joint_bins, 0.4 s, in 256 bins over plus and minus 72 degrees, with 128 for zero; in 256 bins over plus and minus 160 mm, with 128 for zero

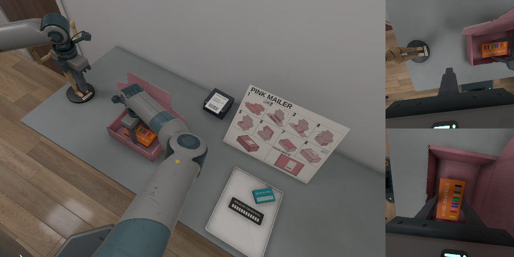R joints 66 -1 -95 64 70 -76 -20, 614 90 54, 0 0 -100, 100 -2 0, 71. L joints 61 51 -63 102 73 -97 45, 595 334 221, 0 0 -100, -3 -100 0, 0. Torso joints 826. Base. Camera 239 -290 918, 51 19 -84, 48 -87 10

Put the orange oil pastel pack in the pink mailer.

126 126 125 122 128 132 125 122 128 128 128 128 128 128 128 1 128 128 128 128
